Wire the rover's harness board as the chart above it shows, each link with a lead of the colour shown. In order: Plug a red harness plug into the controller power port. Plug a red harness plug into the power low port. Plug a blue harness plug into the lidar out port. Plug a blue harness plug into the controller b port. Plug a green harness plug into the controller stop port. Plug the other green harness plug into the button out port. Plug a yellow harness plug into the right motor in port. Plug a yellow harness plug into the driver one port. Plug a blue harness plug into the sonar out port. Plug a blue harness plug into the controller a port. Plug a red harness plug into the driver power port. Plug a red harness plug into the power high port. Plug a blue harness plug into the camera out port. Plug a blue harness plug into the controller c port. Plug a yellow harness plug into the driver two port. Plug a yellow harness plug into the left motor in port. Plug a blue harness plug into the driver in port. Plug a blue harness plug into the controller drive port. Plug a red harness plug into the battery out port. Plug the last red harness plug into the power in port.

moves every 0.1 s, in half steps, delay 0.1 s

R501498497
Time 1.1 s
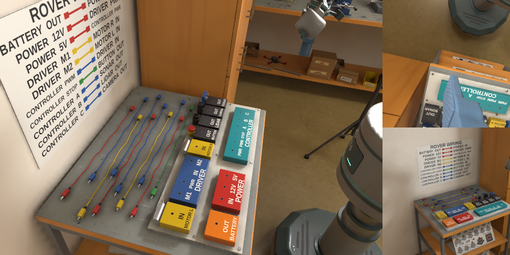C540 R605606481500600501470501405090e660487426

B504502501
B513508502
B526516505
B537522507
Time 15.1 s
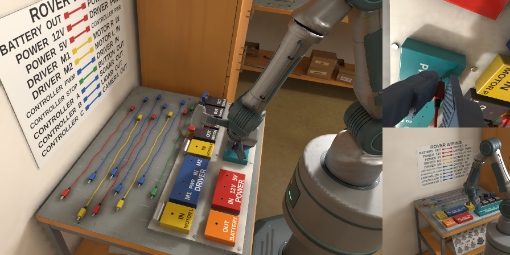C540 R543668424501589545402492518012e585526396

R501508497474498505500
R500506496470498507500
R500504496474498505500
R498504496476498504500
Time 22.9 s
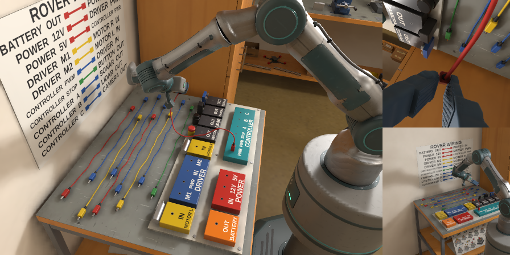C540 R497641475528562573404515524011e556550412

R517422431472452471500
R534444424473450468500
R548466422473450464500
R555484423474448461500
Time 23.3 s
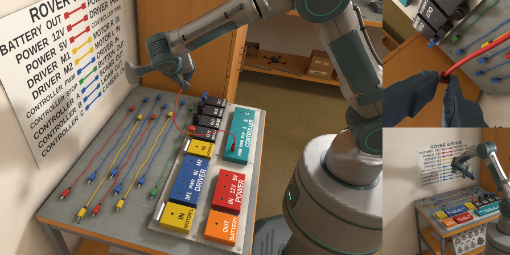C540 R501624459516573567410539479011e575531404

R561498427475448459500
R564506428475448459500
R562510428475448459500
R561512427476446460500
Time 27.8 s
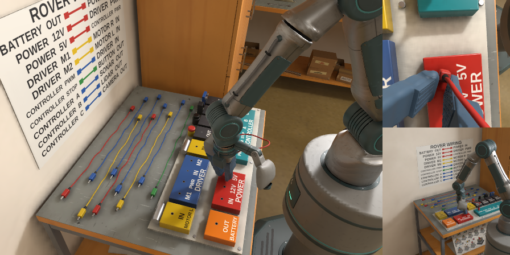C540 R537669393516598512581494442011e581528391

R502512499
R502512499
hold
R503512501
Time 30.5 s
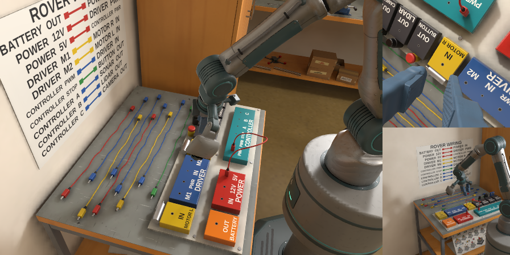C540 R517642418498593538498538407026e593522395

R479520595528564518500
R479522595529560522500
R481522594531558526500
R481524594532556527500
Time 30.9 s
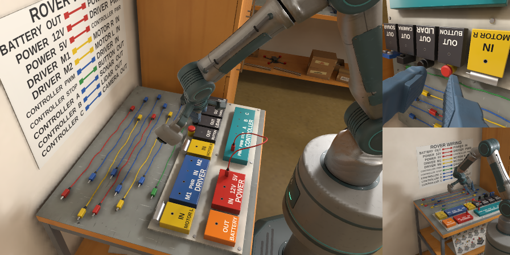C540 R512647438507584554452550428026e580528399

R481524594533554529500
R479526595534552533500
R479528595535548535500
R477532596534544537500
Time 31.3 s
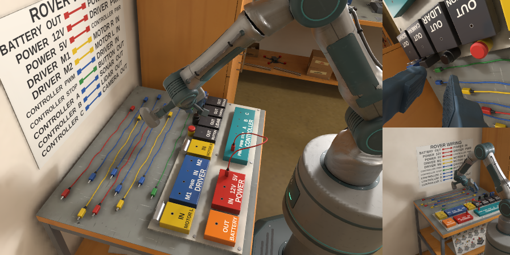C540 R507652458514572568418547467026e567538404

R478532597535544539500
R477534600536540541500
R477538600536536541500
R479540599532532538500
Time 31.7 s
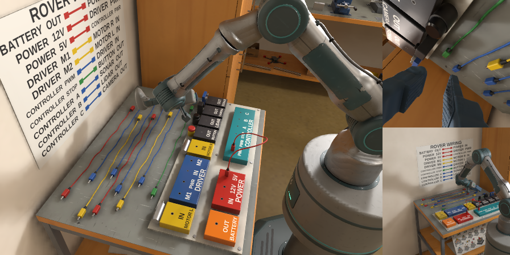C540 R501660481520557580403520509026e553555415

R479542590528528533500
R485540570519518522500
R492536545509508511500
R499520522504502505500
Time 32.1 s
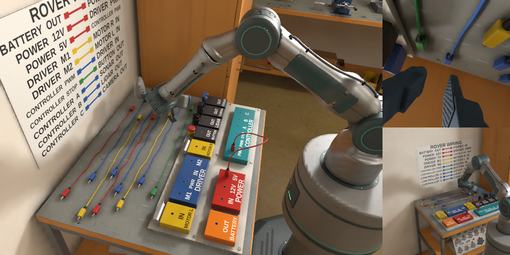C540 R497667496523550584403502526026e547566421

hold
hold
hold
hold
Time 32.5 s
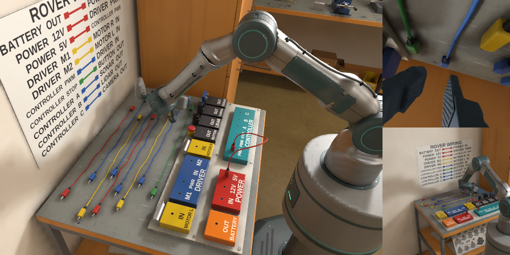C540 R497669497523549584403500526026e546569423

hold
R501500497
hold
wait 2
R506506513500502500494
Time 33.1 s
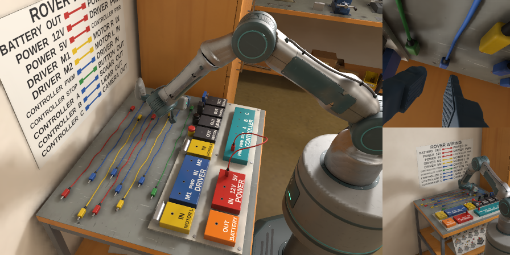C540 R497669497523549584403500526026e546569423

R510516526
R512522532
R510520528
R506516519
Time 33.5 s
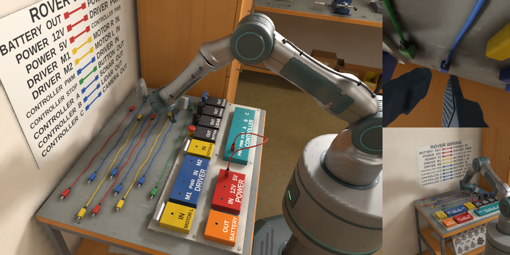C540 R499672502524549584404500527020e545572426

R504514509
R505510502
R504506500
R504502498
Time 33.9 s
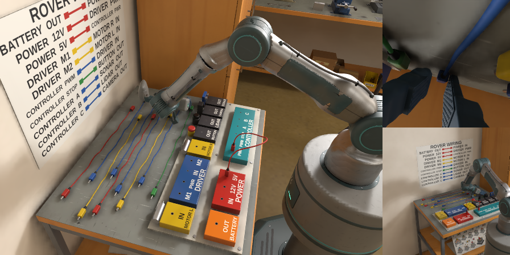C540 R499676505523549584404500527020e545574428

hold
hold
R504502498498500501480
hold
hold
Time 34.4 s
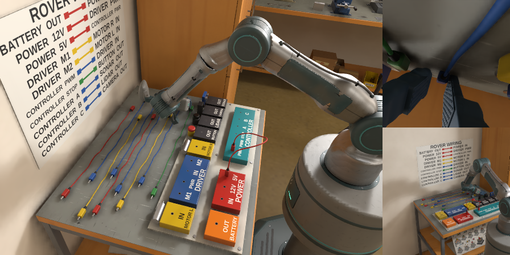C540 R499676505523549584404499526012e545574428

hold
R504500498
R504488498
R503474497
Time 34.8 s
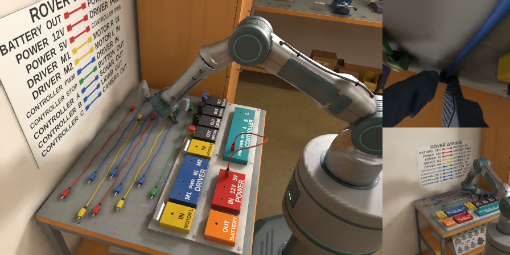C540 R500676504523549584404500526011e545574428

R500460491
R499458487
R499472492
R501488497502502499500
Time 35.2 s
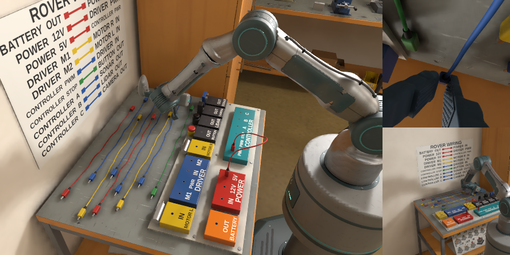C540 R499669503523550584404500526011e547569427

hold
hold
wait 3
R499496498
hold
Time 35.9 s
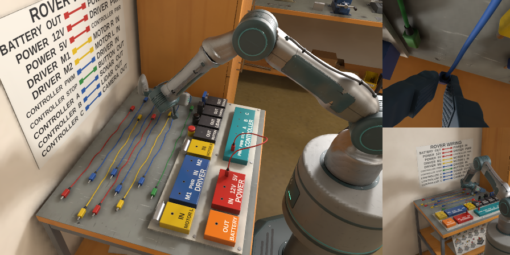C540 R499669503524549584404500527011e547569426

R502496499
hold
hold
R501482488491504504500
R503466477479508507500
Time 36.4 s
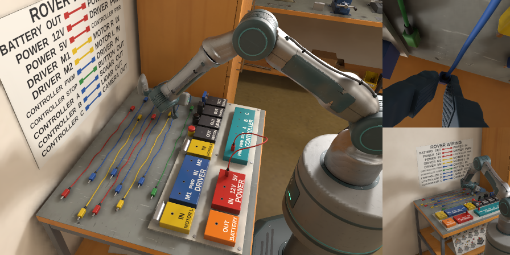C540 R499668503524550583404500528011e547569426

R511458465462514513500
R519464459449518518500
R524470454440520522500
R526478451434520525500
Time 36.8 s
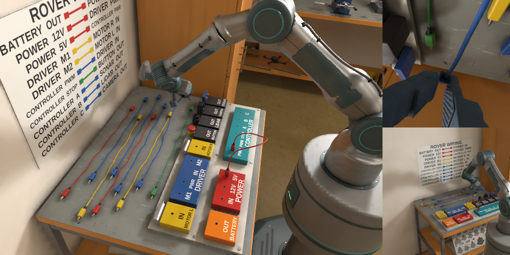C540 R502660494524578558408499539011e557554427

R526484449436518528500
R526488451438518534500
R529490452442518537500
R530490454443520539500
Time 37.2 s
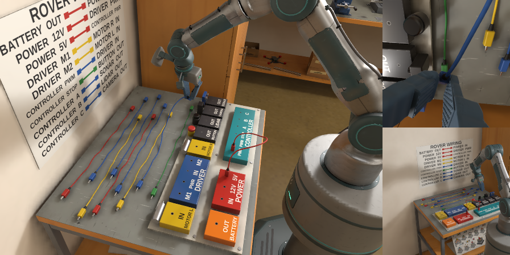C540 R507658485511597522413499550011e568545431

R529492452448524541500
R530492454453528543500
R534494454460530542500
R536498453465534540500
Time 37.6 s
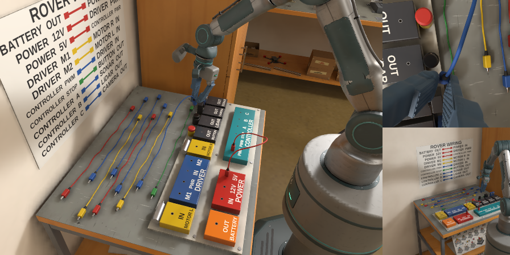C540 R513657475482598488425494565011e582536436

R537506455471536533500
R539514459476534526500
R531522471484526514500
R519526483492516506500
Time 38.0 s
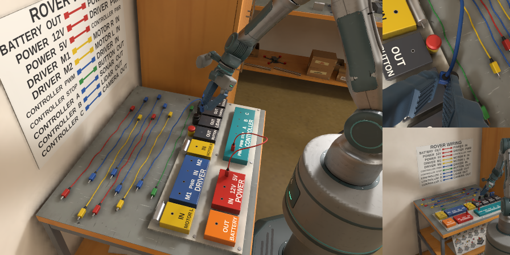C540 R521660466455587478446494584011e592531438

R509518490
R504506494
R501498497500500500500
hold
hold
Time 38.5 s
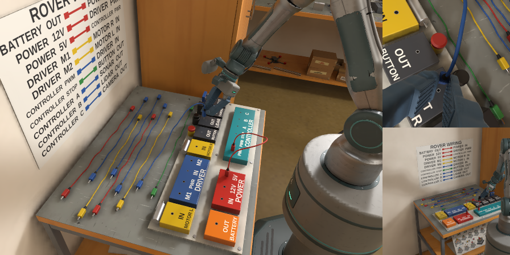C540 R522663465454586478449495586011e592532439

R504498500
R508502503498500501500
R509504505
R507504506
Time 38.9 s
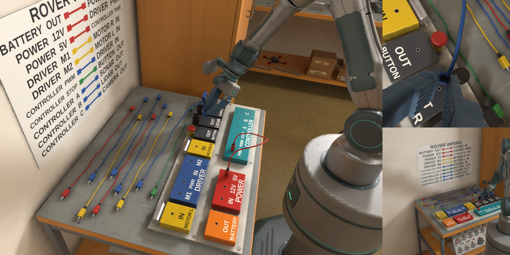C540 R523664466454586477449496586011e592532440

R508504503
R509504505
R509504505499500498500
R505504502
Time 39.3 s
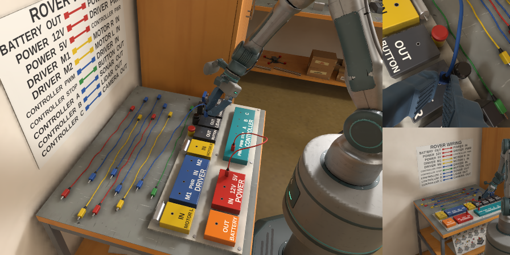C540 R525665467454586476449496586011e592533441

R502506499
R501508497
R501508497
R501508497
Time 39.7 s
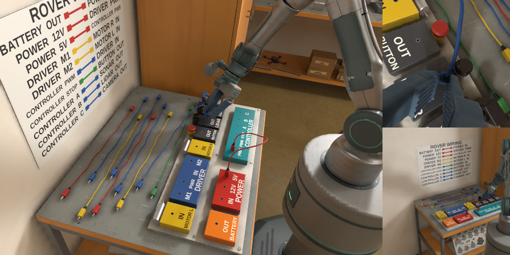C540 R525667467455586476449497586011e591534442

R501508497
R504508498506502493500
R504508498511502484500
R506504499513500479500
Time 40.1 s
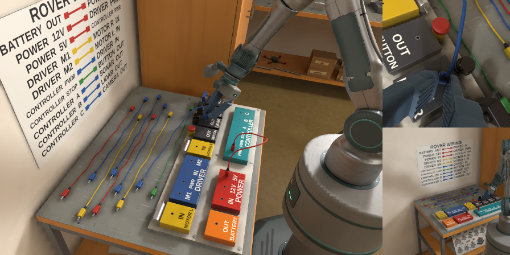C540 R525668467457588478449496586011e590535442

R506504499513500479500
R506506499513502479500
R506506499514502476500
R508506499515500476500
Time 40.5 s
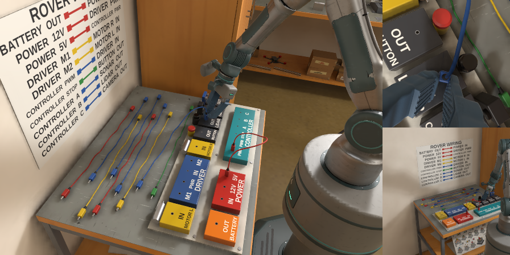C540 R525669468470594486449497586011e588533438

R508508499515500476500
R506510499510500483500
R504514498505500491500
R504518498
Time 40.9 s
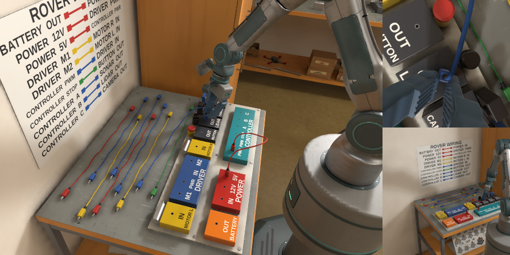C540 R526669468483598494449496586011e585533434

R503516497
R503514497
hold
hold
R503506497
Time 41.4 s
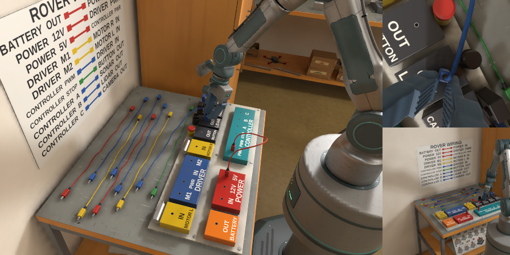C540 R526670468482598494449496586011e585534434

R503500497501500497510
R503500497501500497509
hold
R503498497500500500500
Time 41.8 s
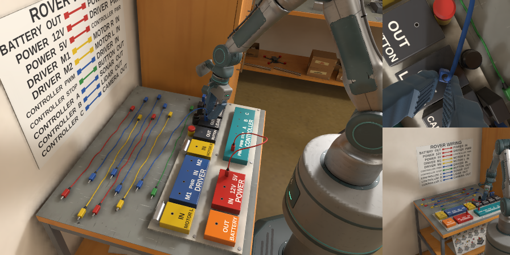C540 R526670468483598494449496586019e585534434

R504496498
R506488504
R508476508500500500506
R510456509502500504500
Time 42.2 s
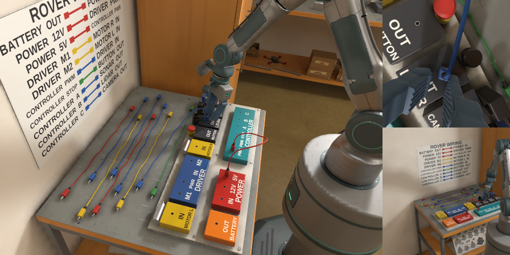C540 R527669469483598494449496586020e585533434

R509440500501500508500
R494420476499494513500
R471412449494484516500
R446430419488474516500
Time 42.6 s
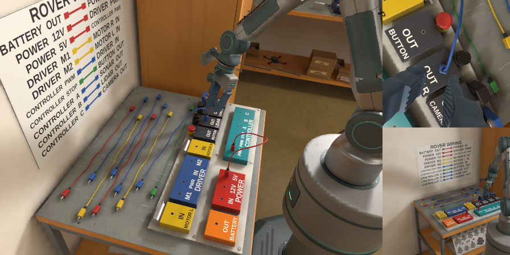C540 R525652465475597492445492583026e595525427

R428458398481468515500
R420480389474466516500
R420490389470464516500
R420496389467464519500
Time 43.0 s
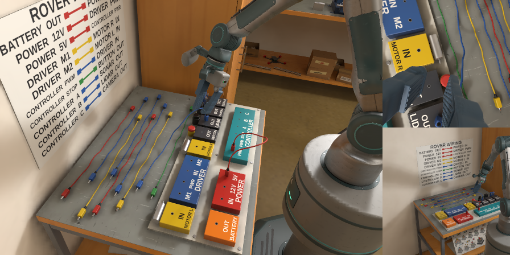C540 R511647446470592474429497571026e593526424

R420500389466464522500
R420502389466466526500
R421504391465468529500
R423508392466470531500
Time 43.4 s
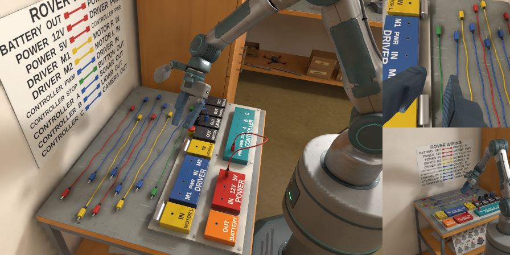C540 R494647423468578446414499550026e580533425

R424514394466472531500
R425528395467476530500
R429546405468480527500
R443566422472486521500
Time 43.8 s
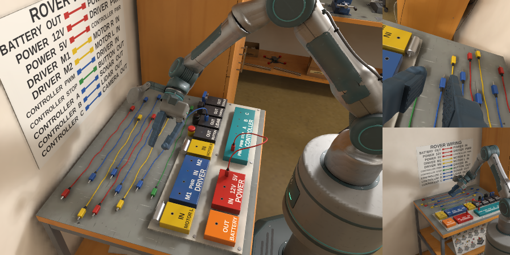C540 R476653399468553422406489531026e559551425

R461580443476492515500
R481574467483498510500
R493558485490500502500
R498530496
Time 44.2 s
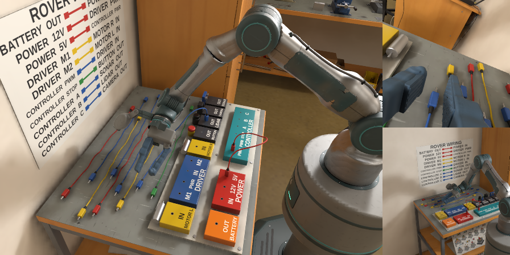C540 R470668391468541414405486529026e547568426

hold
R502500499
hold
hold
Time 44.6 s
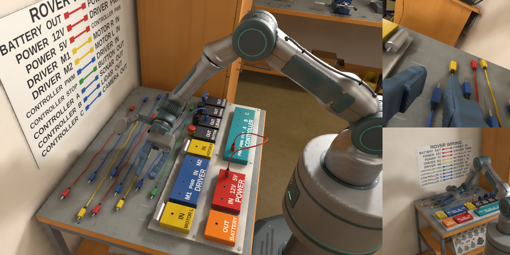C540 R470669390468540414405487529026e547570426

hold
hold
R503500501
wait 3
R498506495498500501494
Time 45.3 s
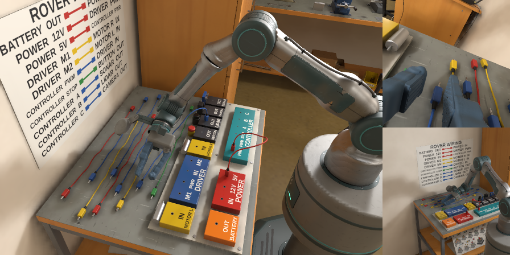C540 R470670391468541414405487529026e547570427

R493514490
R492516488501500502500
R493514490
R498514495
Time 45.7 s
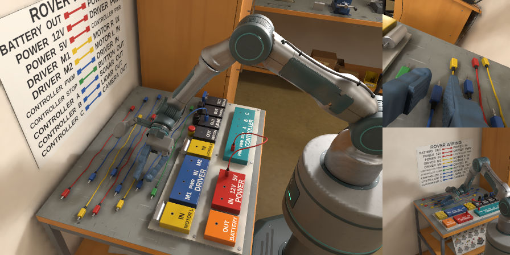C540 R468673389468540414405486529020e545573426

R501514497
R503510501
R504506500
hold
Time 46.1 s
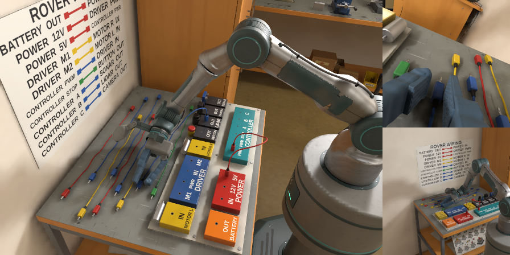C540 R468676388468540414405486529020e544575426

hold
R502502499500500500480
hold
hold
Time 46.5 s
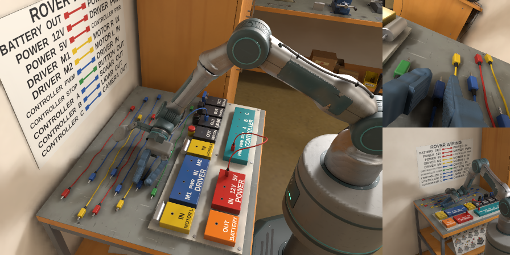C540 R468676388468540414405486529014e544575426

hold
R502496499
R503484501
R503470503
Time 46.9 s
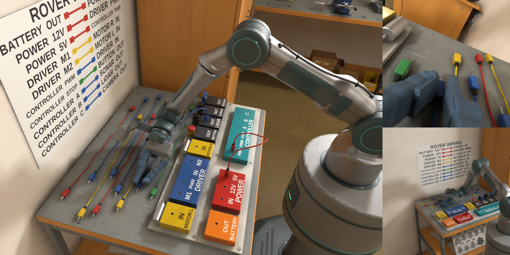C540 R468676388468540414405486529012e544575426

R505460506
R504460509
R503472507
hold
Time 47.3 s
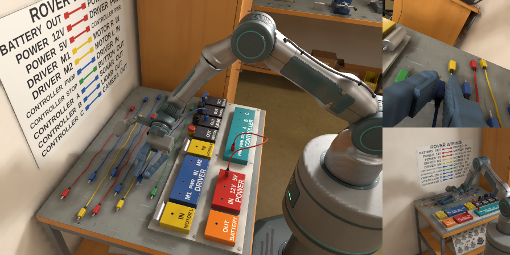C540 R469670390467540414405486529011e546570426

hold
hold
hold
hold
